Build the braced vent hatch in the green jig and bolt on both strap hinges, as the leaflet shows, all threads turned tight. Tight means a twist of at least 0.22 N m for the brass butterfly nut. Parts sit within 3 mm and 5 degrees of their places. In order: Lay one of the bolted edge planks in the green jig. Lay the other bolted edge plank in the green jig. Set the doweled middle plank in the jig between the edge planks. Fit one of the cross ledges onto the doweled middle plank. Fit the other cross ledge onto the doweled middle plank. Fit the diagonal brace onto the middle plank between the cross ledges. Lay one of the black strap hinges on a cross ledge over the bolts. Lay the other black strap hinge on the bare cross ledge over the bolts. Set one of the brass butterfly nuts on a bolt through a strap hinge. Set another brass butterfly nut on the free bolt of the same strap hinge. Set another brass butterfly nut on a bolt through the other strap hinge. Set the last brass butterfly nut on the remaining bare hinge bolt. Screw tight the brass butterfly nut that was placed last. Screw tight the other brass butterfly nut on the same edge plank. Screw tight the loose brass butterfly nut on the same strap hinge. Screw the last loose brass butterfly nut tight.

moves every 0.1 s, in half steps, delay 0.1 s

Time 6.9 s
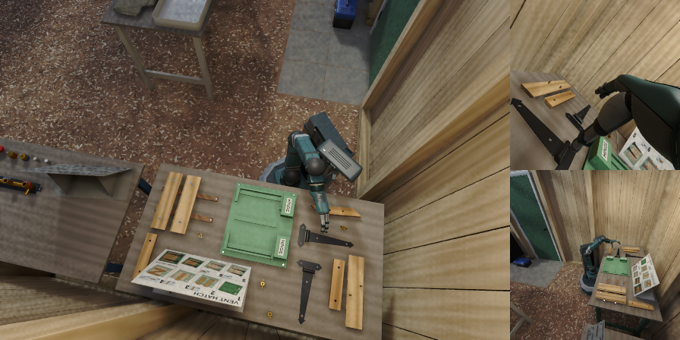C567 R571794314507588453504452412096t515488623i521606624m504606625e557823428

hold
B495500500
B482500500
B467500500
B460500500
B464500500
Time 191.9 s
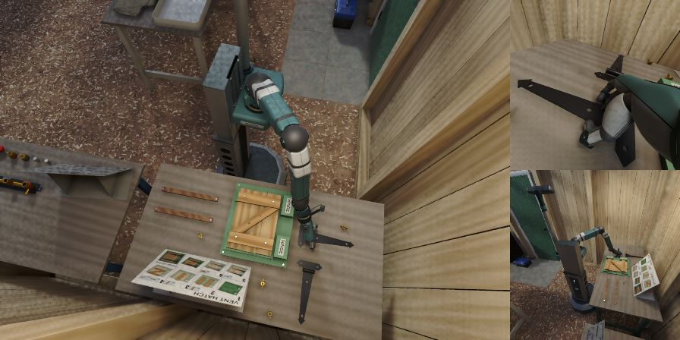C567 R572839301549587490479500402031t516515607i516578607m507544574e536716371

R500504500
R500504500
R500504500
R500504500
R500506500
R500500500
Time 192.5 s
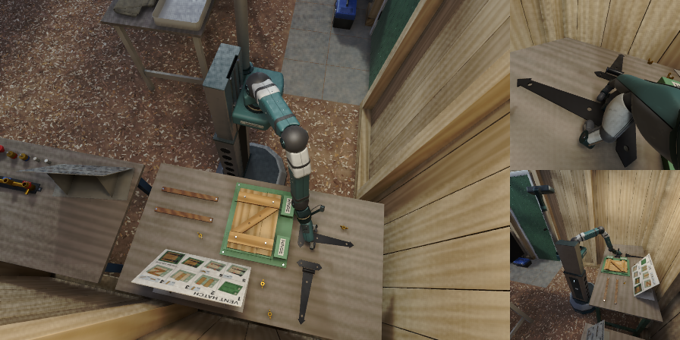C567 R572840301549587490479500402030t516515607i516578607m507544574e536717371

hold
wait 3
Rt499500500
Rt500503499i500497500
Rt500505499i500495500
hold
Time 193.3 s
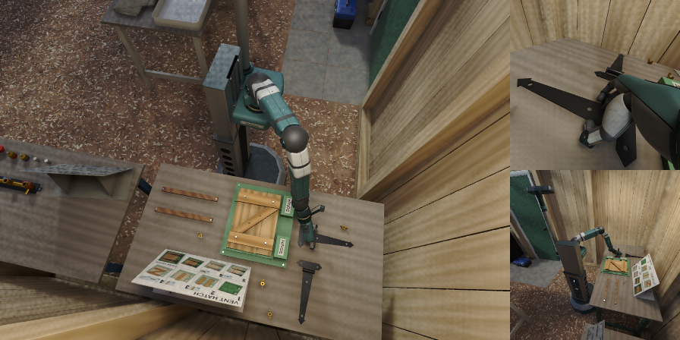C567 R572840301549587490479500402027t516518606i516576607m507544574e536717371

Rt501505500i501495500
Rt500502500i500498500
Rt500505499i501494498m500500499
R503502500t501514496i502486494m500500497
R503504500t502522493i504479490
R503506500m500500497
Rt502522492i504478490m500500497
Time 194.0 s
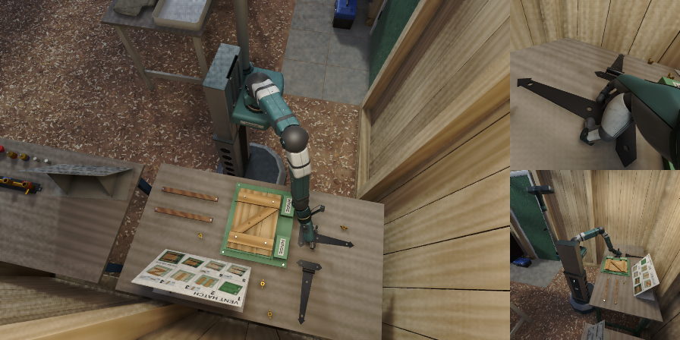C567 R573840301549586490479500402024t516520607i517574608m507544571e536717371

R500504500m500500497
Rm500500497
hold
Rm500500497
hold
Rm500500497
hold
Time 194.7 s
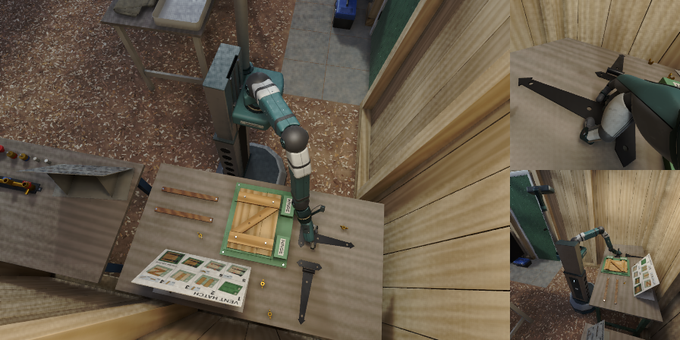C567 R573840301549587490479500402024t517520607i516574608m507544564e536717371

hold
R500496500m500501499
R500492500
R500486500
R499480502
R500468500
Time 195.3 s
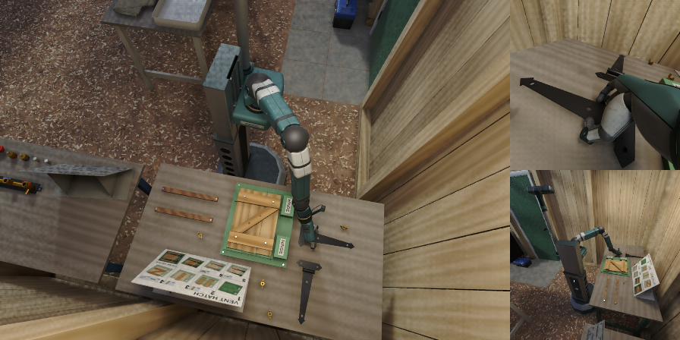C567 R573839301549587490479500402024t517520608i516574608m507545563e536716371

R500454497
R499434494503492510500
R500418490506484519500
R503406485510474530500
R504396481512464538500
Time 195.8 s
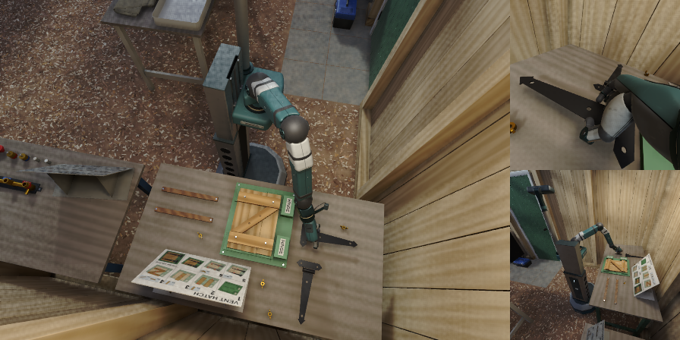C567 R573823300541591496487501401024t517520608i516574608m507545563e534700376

R504390478515456541500t500522490
R502390477515454541500
R503396480516450539500
R502404484519446539500
R498422493523442537500
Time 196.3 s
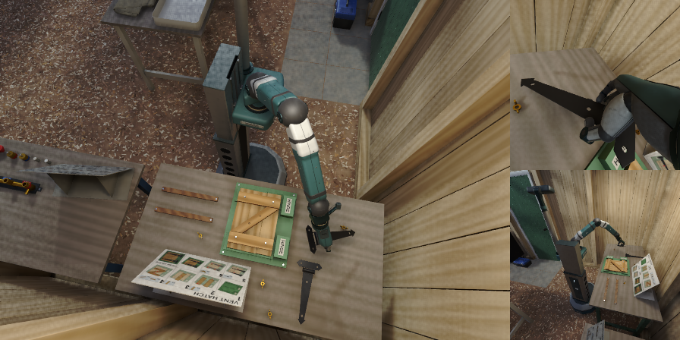C567 R572797296506599515523514404024t517520608i516574608m507545563e532691381

R492442504522440534500
R489464514525436531500
R487478521526434529500
R485486524527432525500
R484488525527432520500
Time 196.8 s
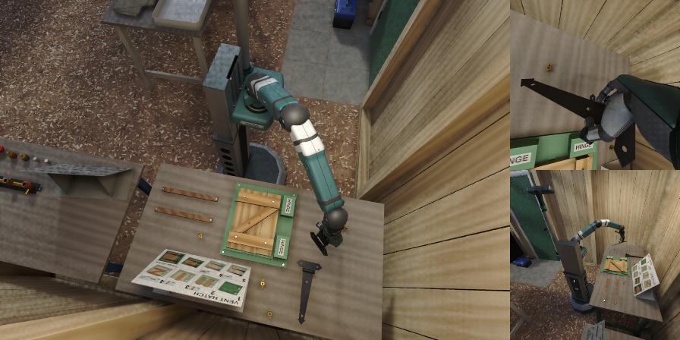C567 R567782298459588525565547441024t517520608i516574608m507545563e535698378

R483488527530432517500
R481488529532432514500
R481488529534434511500
R480488530535434506500
R479490532536434502500
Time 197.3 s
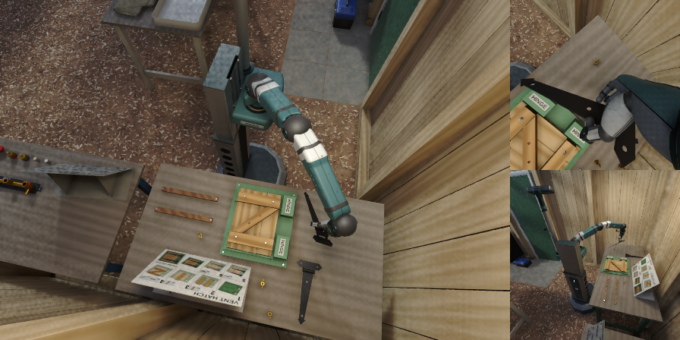C567 R561778305435575514576565504024t517521608i516574608m507545563e537709374

R479496535538436498500
R476512542541438495500
R474530548542440491500
R470552557541444488500
R467568562539450487500
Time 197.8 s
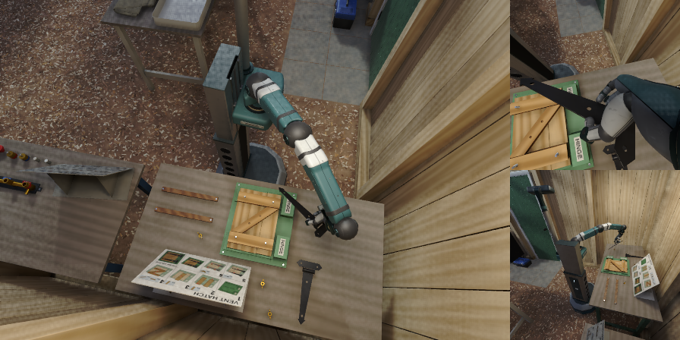C567 R555780314434575502560552561024t517521608i516574609m507545563e538713373

R469570559536456485500
R471566556535460483500
R473558550532466484500
R476550542528472486500t499521490i505477488
R482540531521480488500
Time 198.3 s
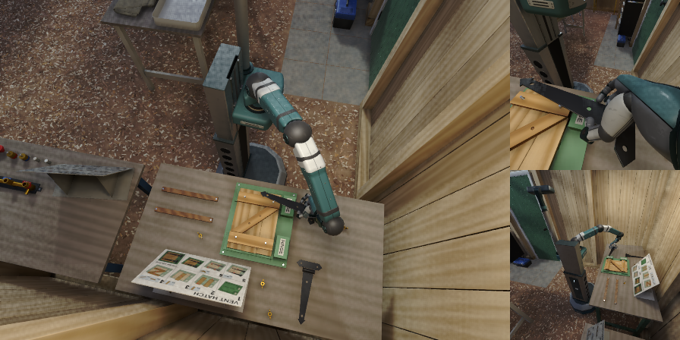C567 R547800330445583504530515594024t517521608i516574609m507545563e538713373

R485532527517484490500
R489524522513488492500
R492516514509492494500
R495508506505496496500
hold
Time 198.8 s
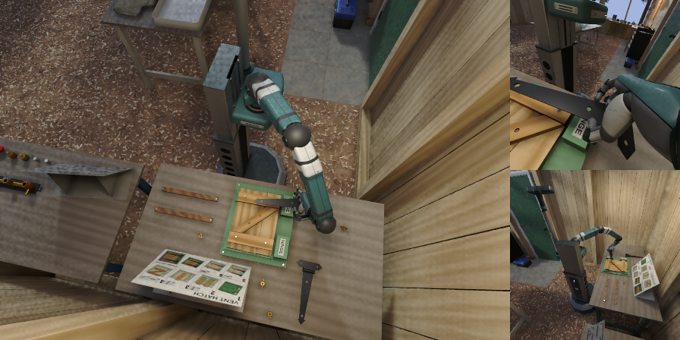C567 R544807336450586509519501598023t513521607i520574609m507545563e538715372

Rt504521491i500477488
hold
B499500499
B490500495
B477500488
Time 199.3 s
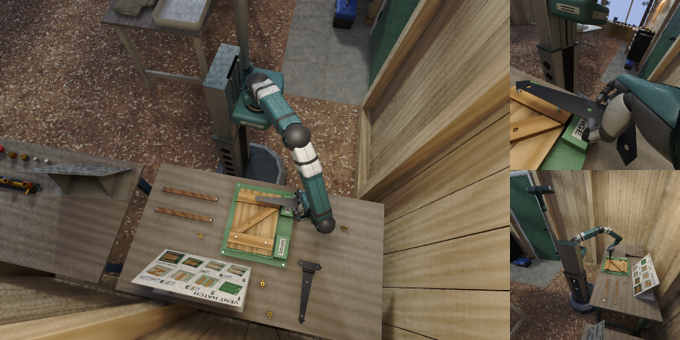C567 R543808336451587509518500598024t515520608i516574608m507545563e536716372

B467500483
B467500483
B477500488
Rt503522490
hold
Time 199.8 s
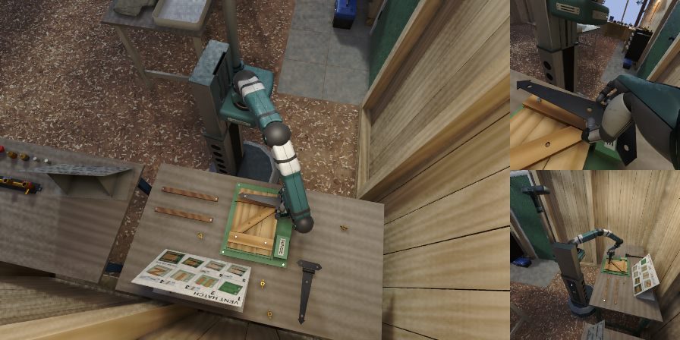C567 R523808339452587512523500597024t515520608i516574608m507545563e519716374

hold
hold
hold
hold
hold
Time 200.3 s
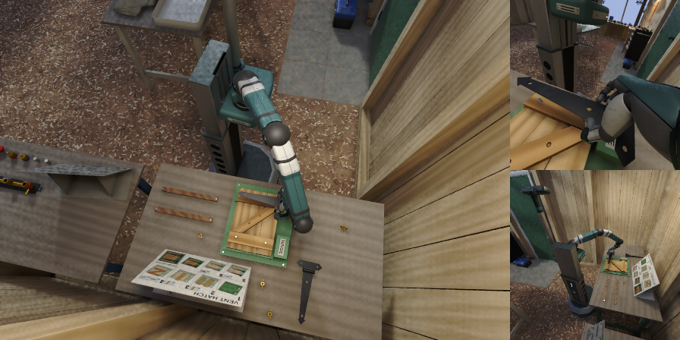C567 R524808338451587512523500597024t516520608i516574608m507545563e520716374

R500514510499502502500
R497530520498502503500
R497542520498502503500
R498544516498502503500
R498538509
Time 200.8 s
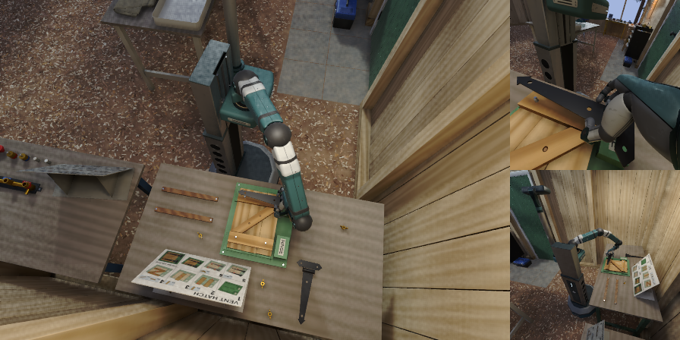C567 R524815342450586511525502597024t516520608i516574608m507545563e521718374

R499528502
R498516499500500500500
hold
hold
hold
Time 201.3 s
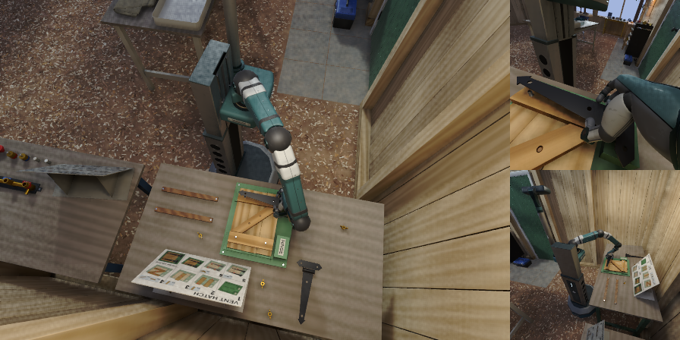C567 R523821342449585511525502597024t516520608i516574608m507545563e521721373

hold
hold
hold
R499498502
hold
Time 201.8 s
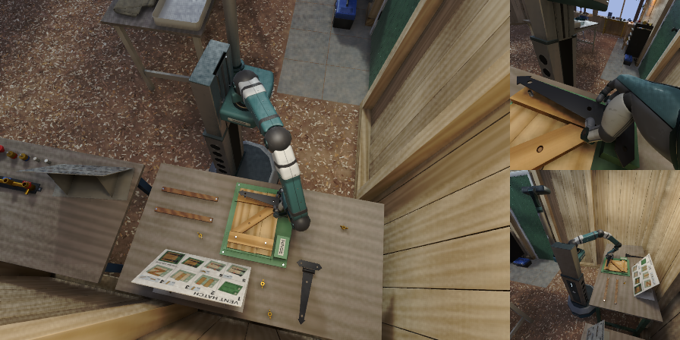C567 R523821343449585511525502597024t516520608i516574608m507545563e521721373

hold
R498498499500498497500
R498498499500494493500
R497498500502494491500
R499498502502494494500
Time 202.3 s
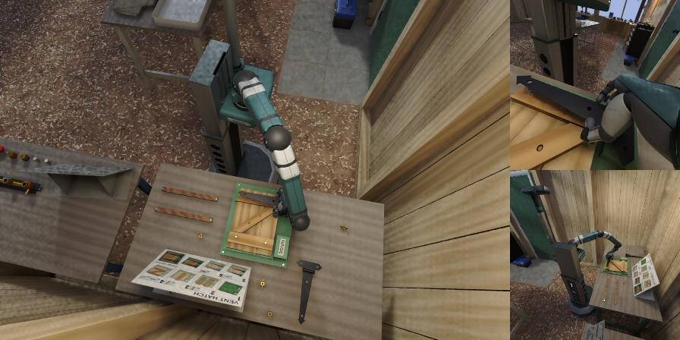C567 R523821342451587510523501597024t516520608i516574608m507545563e521720373

hold
hold
hold
hold
hold
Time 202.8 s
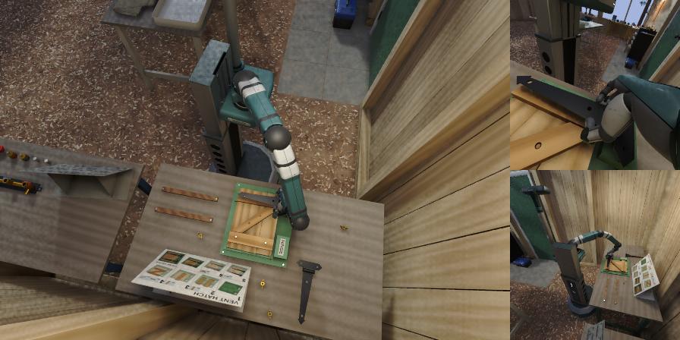C567 R523821343453588510521500598024t516520608i516574608m507545563e521720373

R500498500498500499500
R500500500
R500502500498498499500
R501508498
R501510498
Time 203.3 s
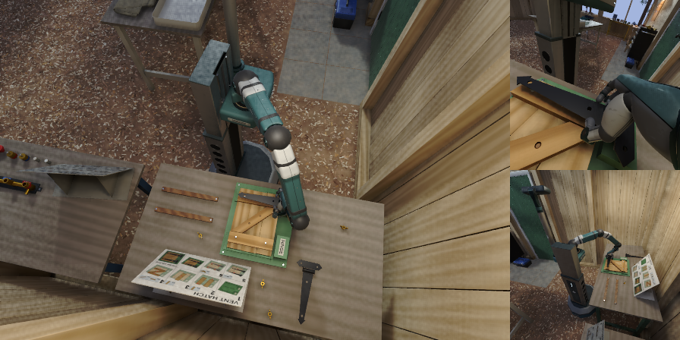C567 R523821343454588509520501598024t516520608i516574608m507545563e521719373

R500510500500500500500
R499508502
R499508502
R500510500
R500510500
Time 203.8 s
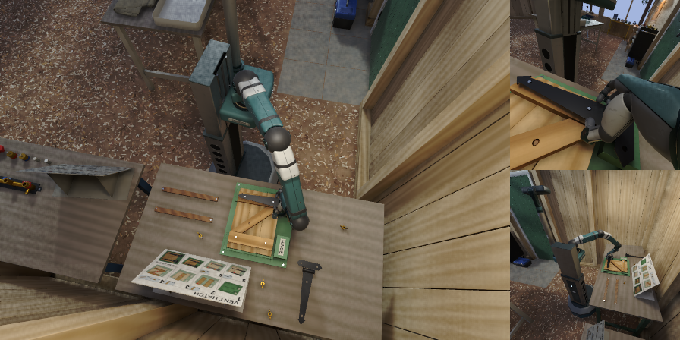C567 R523824342454588509520501598024t516520608i516574608m507545563e521723373

R500508500
R500508500
R500506500
hold
R500502500
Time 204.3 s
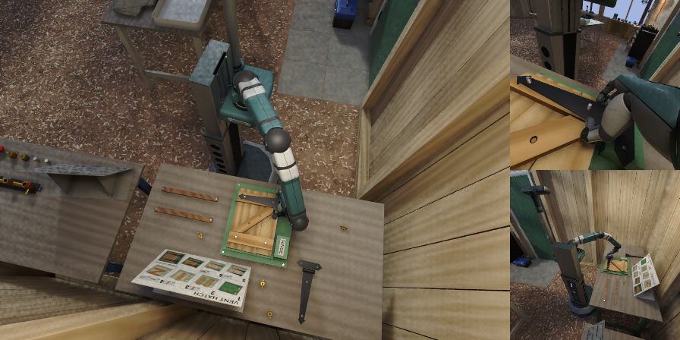C567 R523827342454588509520501598024t517520608i516574608m507545563e521724372

hold
hold
R500498500
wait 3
R500500500t500514495i502486495
Rt500502499i500497499
Rt500498500i500502500
Rt498496500i499504500
Rt498493502i499507502m500499502
Rt499495501i499504501m500499505
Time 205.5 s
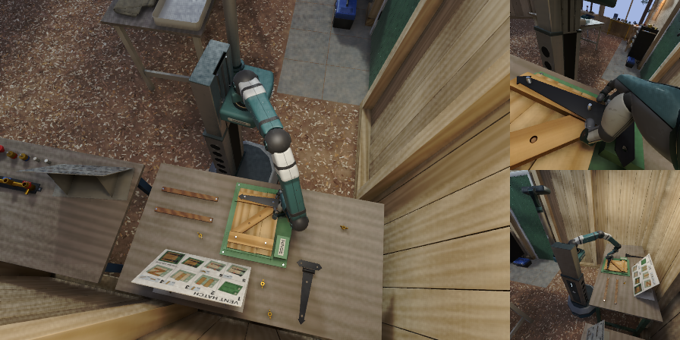C567 R523827342454588509520501598028t516518608i516577608m507545563e521724372

Rm500498507
Rm500499507
R500494500t500499500m500500506
R498478499
R495458496497504500500t501509498i501491498m500501502
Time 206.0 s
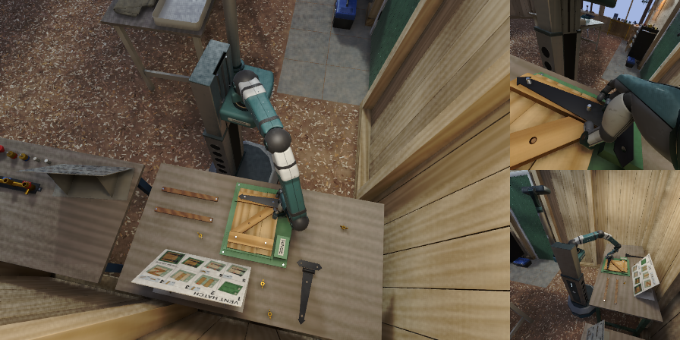C567 R523825342454588509520501598032t515514608i515579610m507543573e521723373

R490438490489512504500t500505499i500496499
R481430481481524513500t500501498i500500498
R474436471470540517500t501503499i501496499
R468446462465550521500
R464454458462556522500
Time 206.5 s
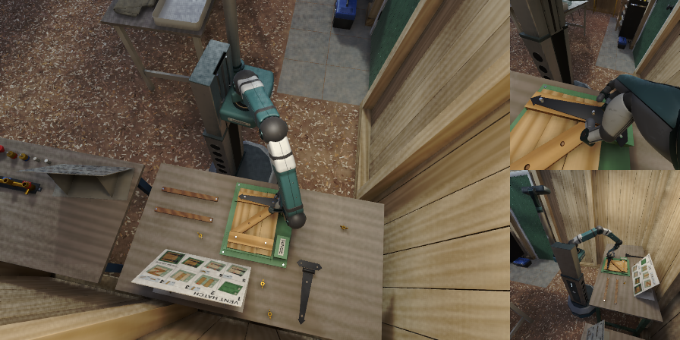C567 R518808336445584504545525586022t517521606i517572607m507544574e515706376

R461460459461558519500t500503500
R460468460463560517500t500502500i500499500
R457476461464562515500t500501500i500498500
R455484460465564514500t500507498i501491497m500500498
R455488460466566509500t500501500i500498500m500499500
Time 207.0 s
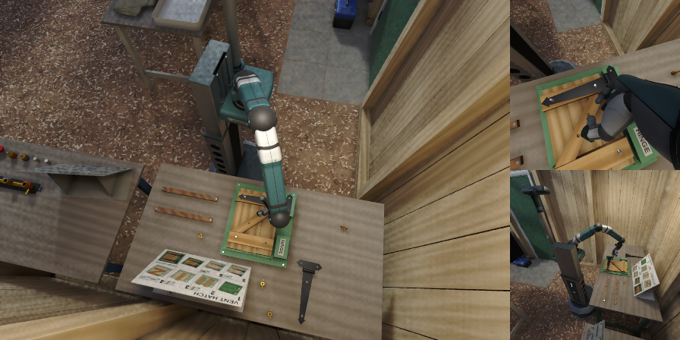C567 R506800324437577511575557534016t517525606i517567607m507544573e505695378

R453492463467566508500i499502501m500500501
R450492463466566505500i499505502
R447492464468566503500
R446492465467568501500i500501500
R444492468467568498500
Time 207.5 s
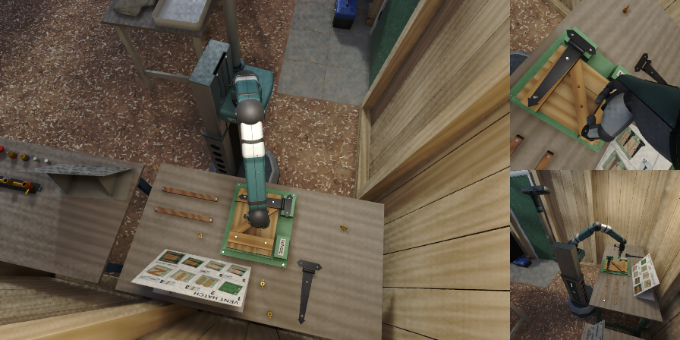C567 R492798314446580525572560466017t517525606i517569608m507544574e495689381

R441494469468568496500
R440496470468568493500
R437500474466568492500
R436506475466566489500
R437514478467564488500
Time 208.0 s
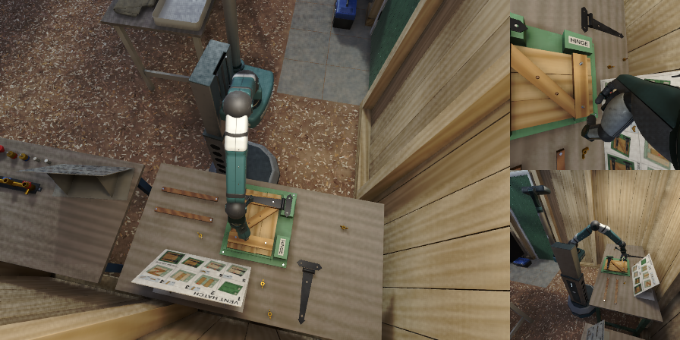C567 R477798306470592527535536414017t517525606i517569608m507544574e485684385

R437522481466562485500
R439526485468556486500
R447524488472546487500
R454522491477538488500
R463518493480532490500
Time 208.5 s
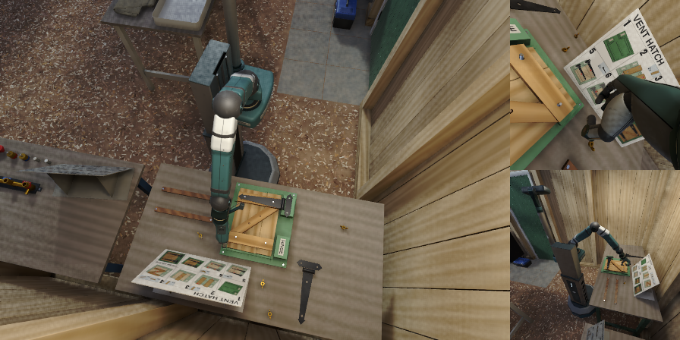C567 R463804301493599510491509401017t517525606i517569608m507544574e478686385

R471514496483524493500
R478510499488518493500
R484506498491512496500
hold
R497502500
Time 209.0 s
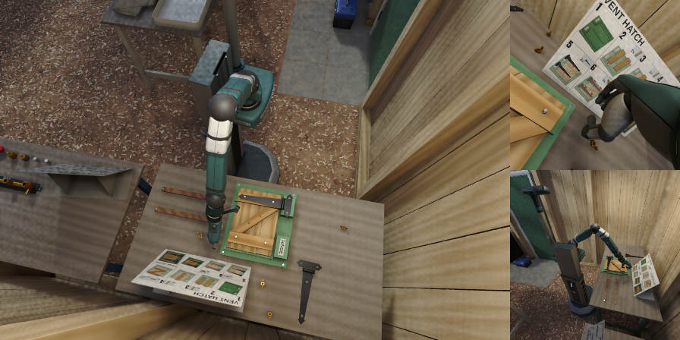C567 R458807299500600500476500403017t517525606i517569608m507544574e475687384

hold
hold
B501500500
B507500500
B516500500
B526500502
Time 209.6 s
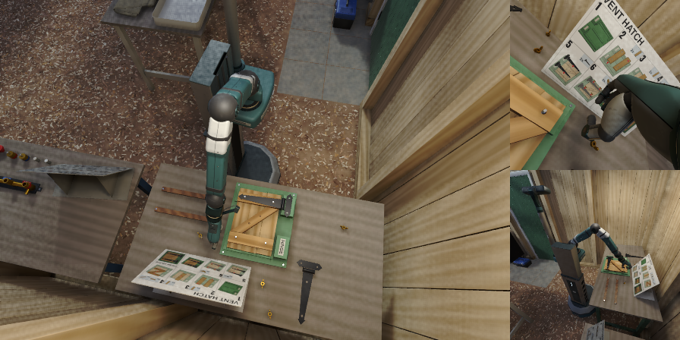C567 R458807299500600500476500403017t517525606i517569608m507544574e476687384

B534500503
B542500504
B549501503
B556501503
B560500501
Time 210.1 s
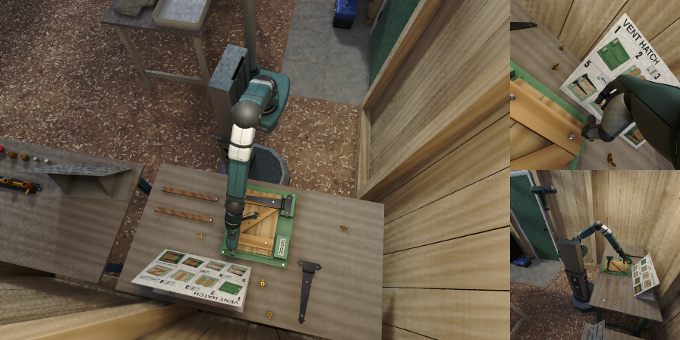C567 R484807290500600500476500403017t517525606i517569608m507544574e501687375

B564500499
B567500500
B569501501
B568501501
B567500499
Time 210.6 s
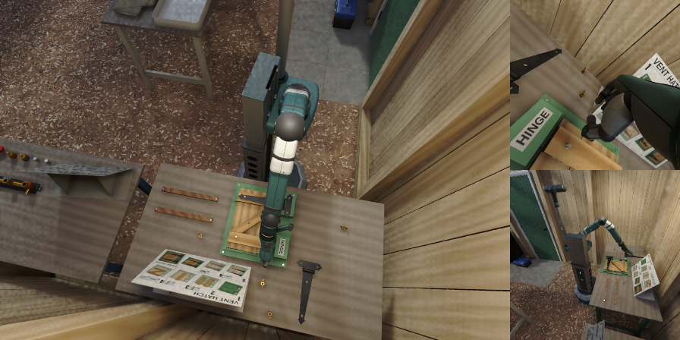C567 R519807278500600500477500403017t517525606i517569608m507544574e535687363

B565500498
B561500499
B555500500
B548500500
B541500500
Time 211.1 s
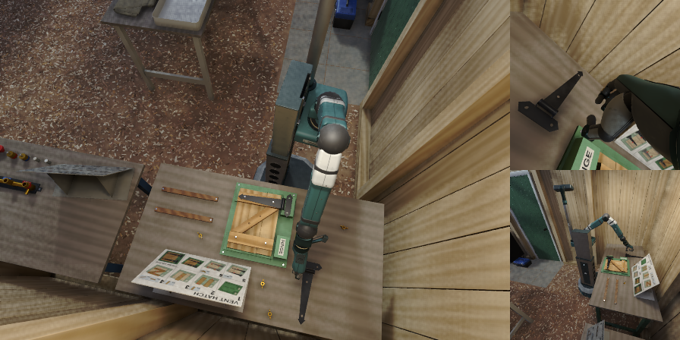C567 R548807267500600500476500403017t517525606i517569608m507544574e565687352

R499500502 B534500500
B526500500
B516500500
B506500500
hold
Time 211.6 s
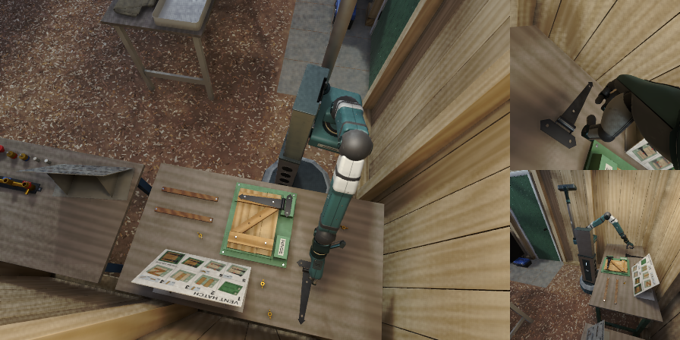C567 R560807263500600500476500403017t517525606i517569608m507544574e576687348

hold
hold
hold
R500516500 B500500500
R499536502
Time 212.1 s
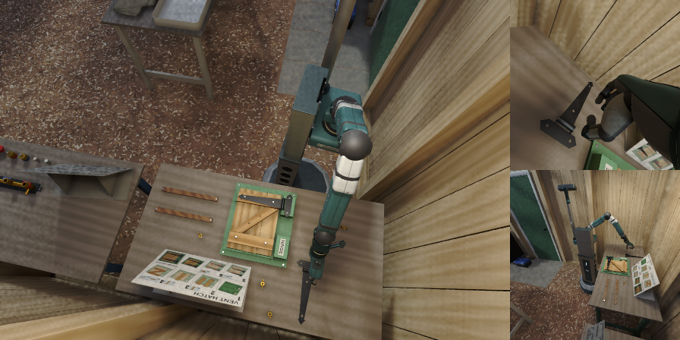C567 R559808263500600500476500403017t517525606i517569608m507544574e576688347

R499554502
R500568503
R500572500
R500568500
R500558503
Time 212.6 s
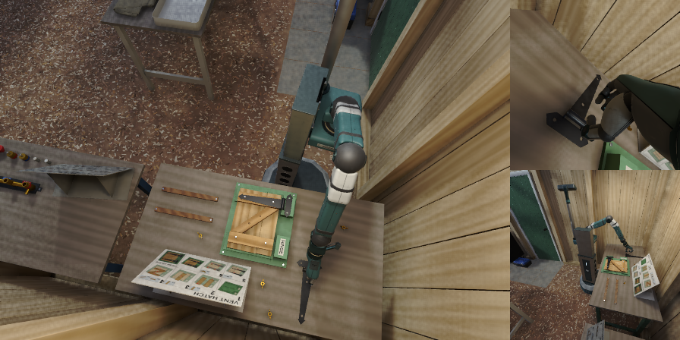C567 R559824264500600500476500403017t517525606i517569608m507544574e575697342

R500548503
R500536500
R500526500
R500514500
R500504500
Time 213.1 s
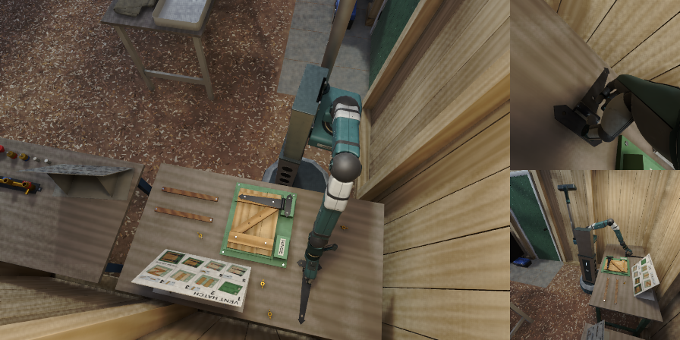C567 R560835264500600500476500403017t517525606i517569608m507544574e574707338

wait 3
R500502500
R503504500
R503508500
R502510501
R500512500
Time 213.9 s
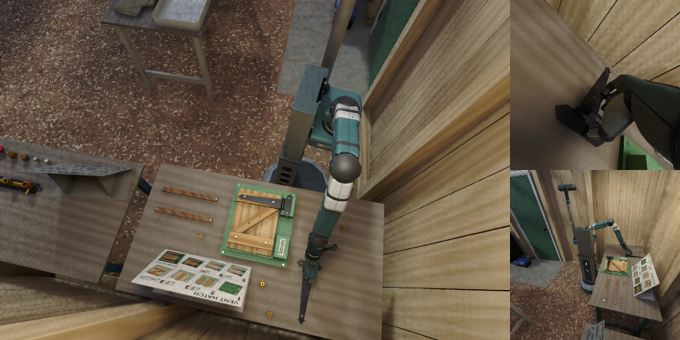C567 R560836264500600500476500403017t517525606i517569608m507544574e574708337

R500512500
R500512500
R500510500
R500508500
hold
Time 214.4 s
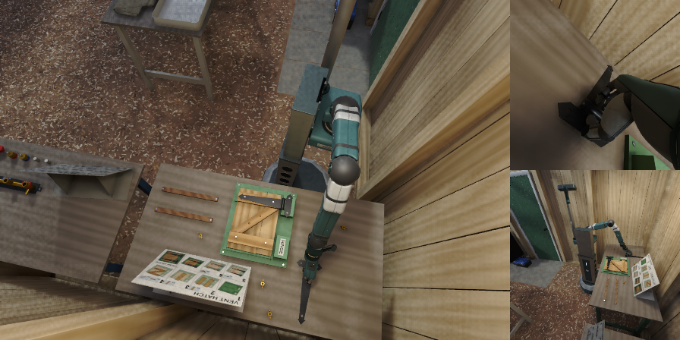C567 R560839264500600500476500403017t517525606i517569608m507544574e574711336

R500502500
R500502500
R500504500
R500504500
R500504500
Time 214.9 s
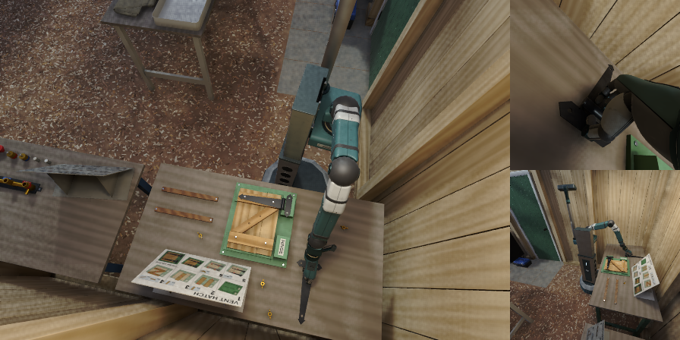C567 R560840264500600500476500403017t517525606i517569608m507544574e574711336

R500504500
R502506501
R500506503
R500500500
R500500500t501499500
